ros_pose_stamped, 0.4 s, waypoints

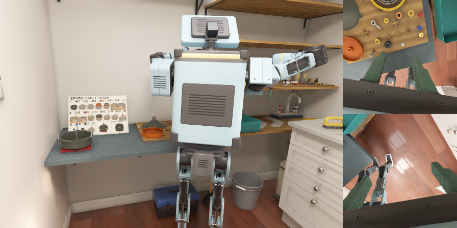R 326 -348 1118, 0 0 -100, 0 -100 0, 110. L 446 90 1191, 0 2 -100, -5 -100 -2, 48. Base. Camera -1169 5 1359, 95 16 -25, 17 -99 3
right_pose: {position: {x: 0.3258, y: -0.3484, z: 1.1182}, orientation: {x: 1.000, y: 0.000, z: 0.001, w: 0.000}}
right_gripper: {position: 0.1100}
left_pose: {position: {x: 0.4456, y: 0.0898, z: 1.1910}, orientation: {x: -1.000, y: 0.027, z: 0.000, w: 0.008}}
left_gripper: {position: 0.0484}
base: {forward: 0.0000, left: 0.0000, turn_left: 0.000}

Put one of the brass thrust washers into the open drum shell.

right_pose: {position: {x: 0.3259, y: -0.3485, z: 1.1174}, orientation: {x: 1.000, y: 0.000, z: 0.000, w: 0.000}}
left_pose: {position: {x: 0.5038, y: 0.0637, z: 1.0375}, orientation: {x: -0.986, y: 0.165, z: -0.002, w: 0.007}}
base: {forward: -0.0002, left: 0.0001, turn_left: 0.000}
